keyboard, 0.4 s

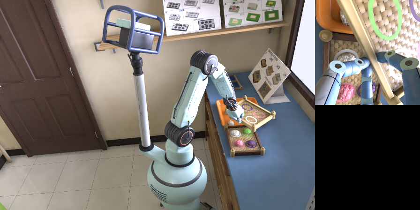R 385 1062 1212, 33 91 24, 89 -21 -40, 8, tips 0 -4 145, 20 13 146, -7 2 146. Base. Camera 1181, -8 58 81, 99 14 0

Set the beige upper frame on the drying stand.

> a33 f12 s9 e15 j1 z11
